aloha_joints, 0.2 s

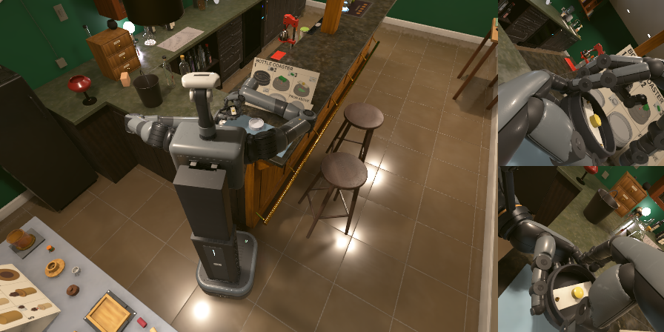R joints 63 53 -60 114 75 -57 7, 549 6 128, 3 1 -100, 42 91 2, 96, tips 17 -11 122, 29 104 124, 6 105 125, -13 40 67. L joints 42 62 -69 122 139 35 22, 552 13 96, 32 -95 0, -94 -31 11, 60, tips 16 6 124, 28 -96 125, 6 -45 64, -14 -43 56. Torso joints 861. Base. Camera -642 -262 1131, 61 9 -78, 14 -99 0
[0.732, 1.080, -1.210, 2.123, 2.425, 0.611, 0.377, 0.62, 0.016, 0.006, 0.124, 0.028, -0.096, 0.125, 0.006, -0.045, 0.064, -0.014, -0.043, 0.056, 1.101, 0.919, -1.041, 1.988, 1.310, -0.989, 0.123, 1.00, 0.017, -0.011, 0.122, 0.029, 0.104, 0.124, 0.006, 0.105, 0.125, -0.013, 0.040, 0.067, 0.861, 0.000, 0.000, 0.000]

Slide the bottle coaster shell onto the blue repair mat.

[0.732, 1.080, -1.210, 2.123, 2.425, 0.610, 0.377, 0.47, 0.021, -0.037, 0.125, 0.024, -0.049, 0.119, 0.006, -0.045, 0.064, -0.013, -0.043, 0.056, 1.100, 0.920, -1.042, 1.989, 1.303, -0.989, 0.133, 0.97, 0.017, -0.007, 0.123, 0.029, 0.099, 0.125, 0.006, 0.101, 0.125, -0.013, 0.040, 0.067, 0.861, 0.000, 0.000, 0.000]
